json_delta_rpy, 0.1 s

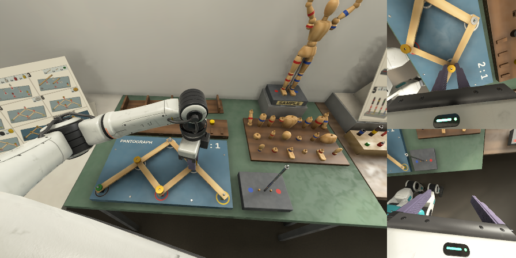R 280 -342 300, 0 0 -100, 0 -100 0, 128. L 408 98 61, 0 0 -100, 100 1 0, 24. Base. Head 16 50. Camera 144 21 564, 62 18 -76, 28 -96 0

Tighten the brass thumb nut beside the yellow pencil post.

{"left": {"grip": 0.00}}
